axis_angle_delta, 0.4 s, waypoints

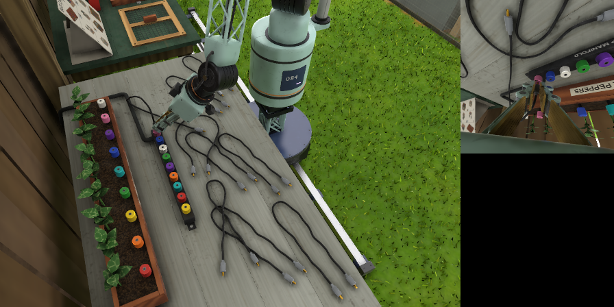R 328 -670 86, -40 -51 -76, 78 -62 0, 13. Camera 1154 -759 930, -57 24 -79, 40 92 0

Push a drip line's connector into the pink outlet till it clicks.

position: -0.1 0.1 -1.5; gripper: 0.0
